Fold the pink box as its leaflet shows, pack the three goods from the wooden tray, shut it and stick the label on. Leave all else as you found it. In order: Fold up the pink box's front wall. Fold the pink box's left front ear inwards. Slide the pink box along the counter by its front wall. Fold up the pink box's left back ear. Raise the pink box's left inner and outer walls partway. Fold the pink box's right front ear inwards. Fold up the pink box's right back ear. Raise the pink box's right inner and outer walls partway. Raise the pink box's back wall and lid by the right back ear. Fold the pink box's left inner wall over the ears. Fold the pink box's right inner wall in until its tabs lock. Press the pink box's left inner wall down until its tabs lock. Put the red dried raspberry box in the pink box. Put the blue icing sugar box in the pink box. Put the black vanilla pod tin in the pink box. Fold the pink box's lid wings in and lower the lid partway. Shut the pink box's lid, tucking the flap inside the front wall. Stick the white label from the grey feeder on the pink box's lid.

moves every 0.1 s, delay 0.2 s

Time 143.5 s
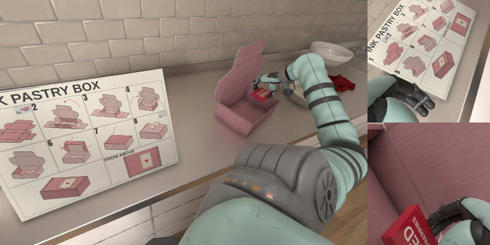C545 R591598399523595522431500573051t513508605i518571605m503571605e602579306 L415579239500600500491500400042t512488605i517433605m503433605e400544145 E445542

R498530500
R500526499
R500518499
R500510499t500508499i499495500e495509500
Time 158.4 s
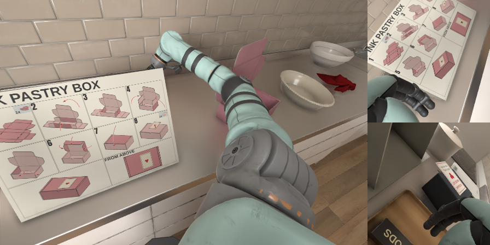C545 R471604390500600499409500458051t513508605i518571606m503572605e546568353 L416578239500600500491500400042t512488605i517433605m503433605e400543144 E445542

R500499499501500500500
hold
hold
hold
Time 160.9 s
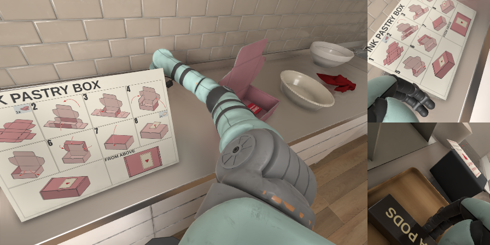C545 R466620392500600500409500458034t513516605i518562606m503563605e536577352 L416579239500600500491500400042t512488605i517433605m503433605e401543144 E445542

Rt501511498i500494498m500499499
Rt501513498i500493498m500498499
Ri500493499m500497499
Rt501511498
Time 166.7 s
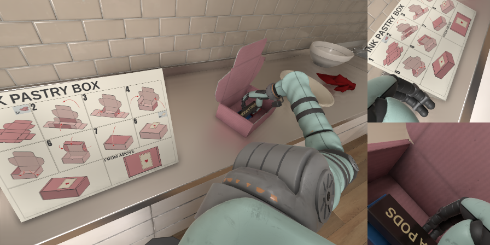C545 R581615391500600500431500573032t513517604i518561605m503562605e600585305 L415579239500600500491500400042t512488605i517433605m503433605e400543144 E445542

R500498499t500499500i500501500m500502500
Rt500498500i500502500m500502500
Rt500498500i500503500m500503500
Rt500495500i500506500m500506500
Rt500495500m500505500
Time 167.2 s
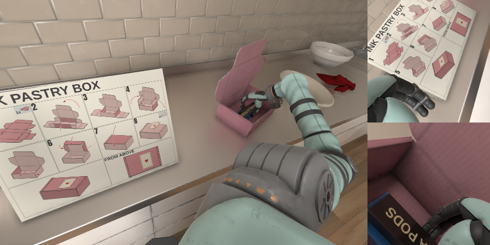C545 R581616392500600500431500573036t513515604i518563605m503564605e599586305 L415579239500600500491500400042t512488605i517433605m503433605e400543144 E445542

Ri500504500
hold
hold
hold
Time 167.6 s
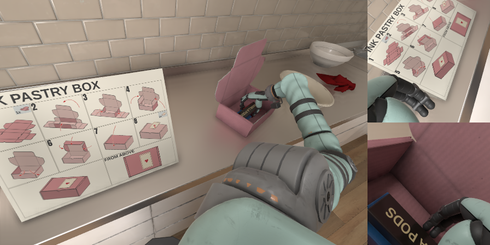C545 R581616392500600500431500573046t512510604i518569605m503569605e599586305 L415579239500600500491500400042t512488605i517433605m503433605e400543144 E445542

hold
hold
hold
R500497499
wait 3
R502478497
R503458495e510479501
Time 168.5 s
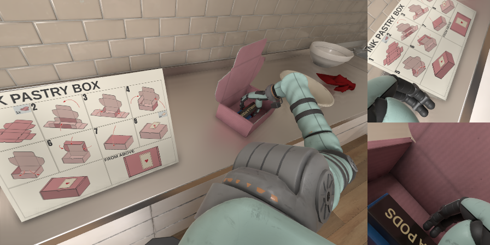C545 R581616392500600500431500573047t512510604i518569605m503569605e600586305 L415579239500600500491500400042t512488605i517433605m503433605e400543144 E445542

R501454489500498500500
R497458482500494500500
R491467469500488500500
R484476456499483500500t500502500i500498500m500498500
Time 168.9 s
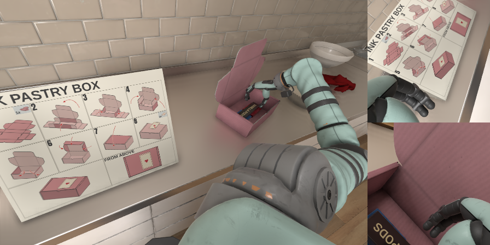C545 R582600388500600501430500571047t512510604i518569605m503569605e603579305 L415579239500600500491500400042t512488605i517433605m503433605e400543144 E445542

R477481453499481500500t500505500m500499500
R470485456499480501500t500502500m500498500e506497482
R462489463499480501500t500504500i500498500
R455492470499480501500t500499500i500499500
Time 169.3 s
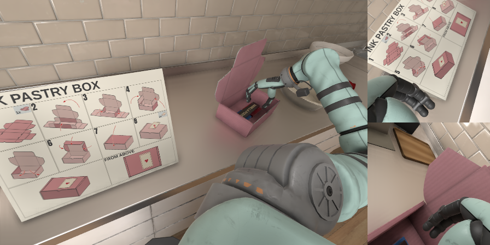C545 R573590371501600501414501551043t513512604i518568605m503568605e608572296 L415579239500600500491500400042t512488605i517433605m503433605e400543145 E445542

R449493476499480501500
R445494478499481501500
R444495479499481501500
R445495479500481501500e489497531
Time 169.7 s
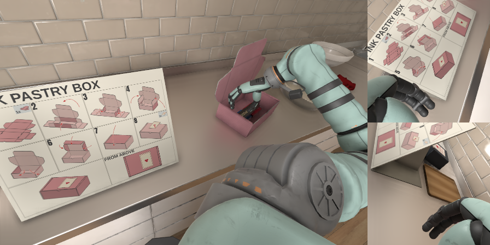C545 R553586358501600501403501523042t512513604i518567605m503567605e609570296 L415579239500600500491500400042t512488605i517433605m503433605e400543145 E445542

R445495478500481501500e485498535
R444494478499481501500
R444494479500481501500
R449495480500482501500
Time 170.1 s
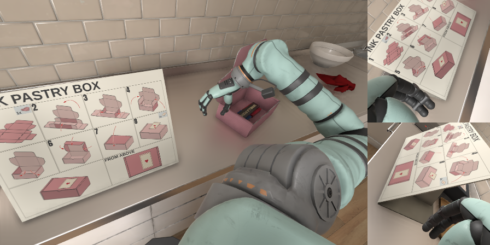C545 R528586349501600500400501495042t512512604i518567605m503567605e605569309 L415579239500600500491500400042t512488605i517433605m503433605e400544145 E445542

R469496487500489501500
R490497495
R499498498
hold
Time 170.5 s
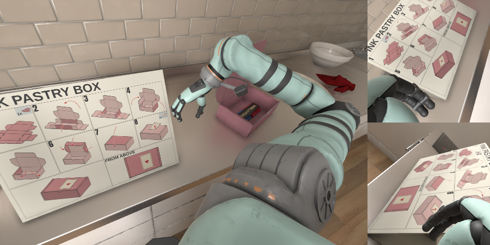C545 R511585342502600500403502474042t512512604i518567605m503567605e597563324 L415580239500600500491500400042t512488605i517433605m503433605e400544144 E445542

hold
B497495499
B492487498
B487478496
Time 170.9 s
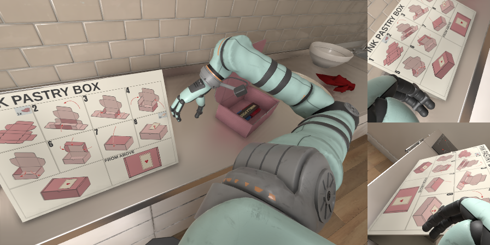C545 R511584342501600500403501474042t512512604i518567605m503567605e596563325 L415580239500600500491500400042t512488605i517433605m503433605e400544145 E445542

B482470494
B477463493
B473456492
B470451490
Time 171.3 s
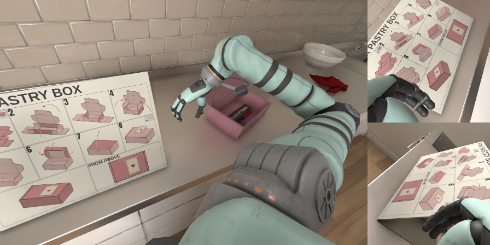C545 R512584342501600501403501475042t512512604i518567605m503567605e595564324 L416580239500600500491500400042t512488605i517433605m503433605e399544144 E445542

B468448489
B467446489
B466444490
B466444490
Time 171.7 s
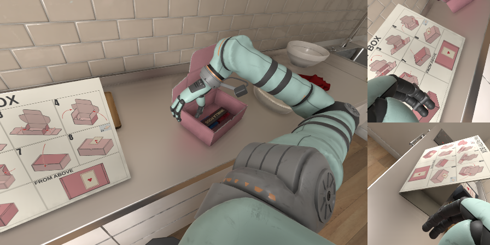C545 R511584342501600500403501474042t512512604i518567605m503567605e593563323 L415580239500600500491500400042t512488605i517433605m503433605e397544142 E445542

B467446490
B469451490
B472456491
B477461492
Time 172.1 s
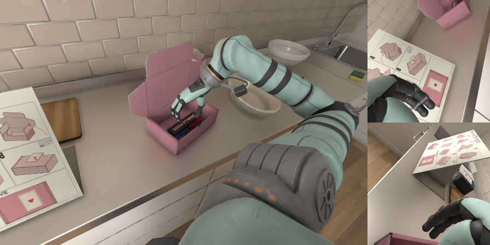C545 R511585342500600500403500475042t512512604i518567605m503567605e592563323 L415579239500600500491500400042t512488605i517433605m503433605e396544142 E445542

B481468494
B486477496
B491485497
B496493498
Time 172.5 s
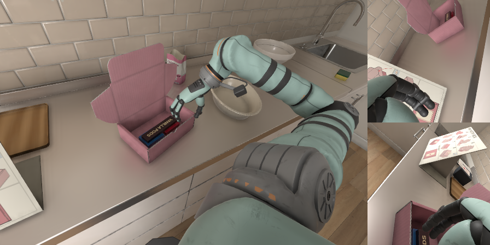C545 R510585342500600500403500474042t512512604i518567605m503567605e593563324 L414579239500600500491500400042t512488605i517433605m503433605e397544143 E445542

B498494499
B496488498
B493477496
B491467495
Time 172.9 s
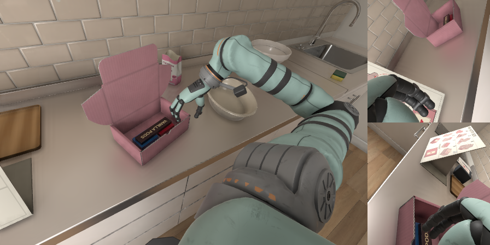C545 R511584342501600501403501474042t512512604i518567605m503567605e596563325 L415580239500600500492500400042t512488605i517433605m503433605e400544144 E445542

R509501505 B488458493
B486451492
B484446491
B483442490
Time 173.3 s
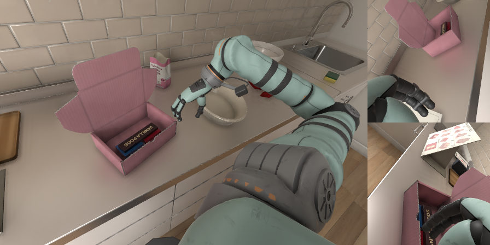C545 R512584343501600500403501475042t512512604i518567605m503567605e594564323 L416580240500600500491500400042t512488605i517433605m503433605e398544143 E445542

B482439489
B482437489
B482438490
B482440490
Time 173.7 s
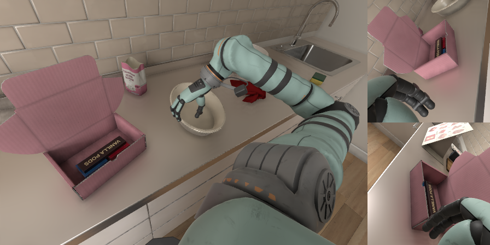C545 R511584342501600501403501474042t512512604i518567605m503567605e593563323 L415580239500600500491500400042t512488605i517433605m503433605e398544142 E445542

B483443490
B485449491
B487456493
B490464494
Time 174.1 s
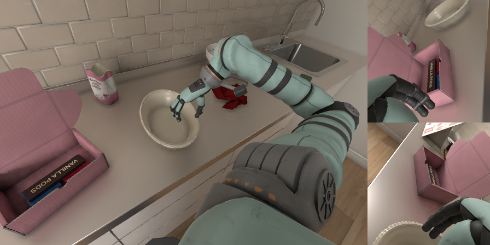C545 R511585342500600500403500475042t512512604i518567605m503567605e593563322 L415579239500600500491500400042t512488605i517433605m503433605e397544141 E445542

B492473496
B495483497
hold
hold
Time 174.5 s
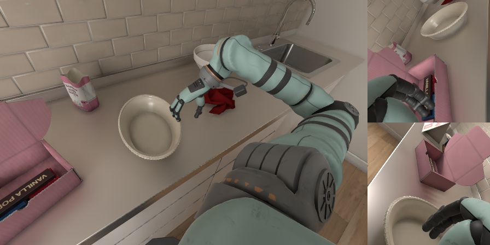C545 R510585342500600500403500474042t512512604i518567605m503567605e594563323 L414579239500600500491500400042t512488605i517433605m503433605e398544142 E445542

hold
hold
hold
hold
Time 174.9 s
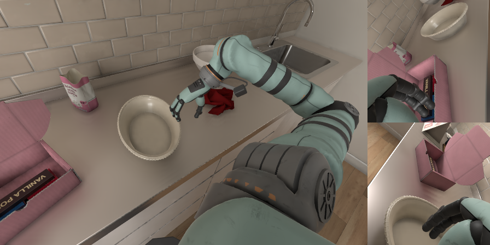C545 R511584342501600501403501474042t512512604i518567605m503567605e597563325 L415580239500600500492500400042t512488605i517433605m503433605e401544145 E445542

hold
hold
hold
E502500
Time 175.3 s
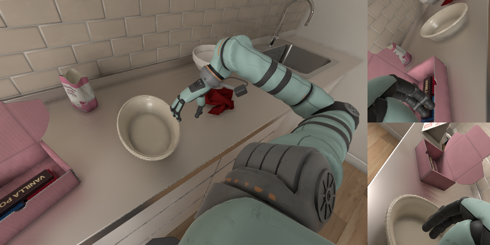C545 R511585342500600500403500475042t512512604i518567605m503567605e596563324 L415579239500600500491500400042t512488605i517433605m503433605e399544144 E445542

E515502
E542506
E575510
E606514
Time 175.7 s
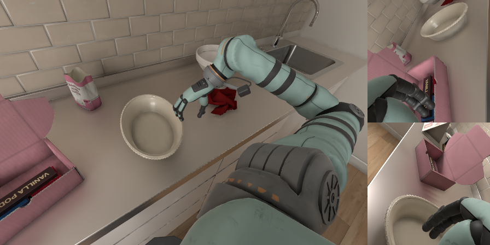C546 R515584342501600500402501478042t512512604i518567605m503567605e599563321 L415579242500600500488500401042t512488605i517433605m503433605e397544148 E447542

E626516
E633517
E626516
E605513
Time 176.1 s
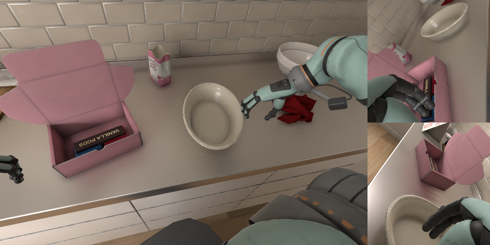C551 R563583325501600500403501523042t512512604i518567605m503567605e629562269 L429578280500600500445500416042t512488605i517433605m503433605e371542204 E473546

E572509
hold
hold
hold
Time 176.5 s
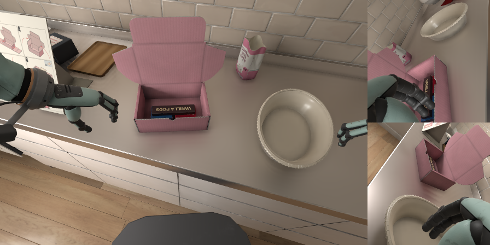C555 R596582291501600500422501562042t512512604i518567605m503567605e633560212 L456577306500600500415500447042t512488605i517433605m503433605e371541262 E498549

hold
hold
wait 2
R486496515507491500500 L498497510507508499500
R473493531515482500500 L496495522514516498500
